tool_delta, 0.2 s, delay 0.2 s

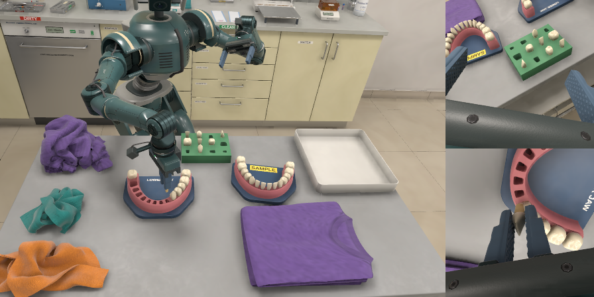R -111 740 751, 2 100 0, -53 1 85, 14. L 92 594 1288, -24 44 -86, -81 39 43, 110. Base. Camera 870, 5 62 78, 100 -8 0

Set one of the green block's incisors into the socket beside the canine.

R500499509499501499486 L500500500 B500500500
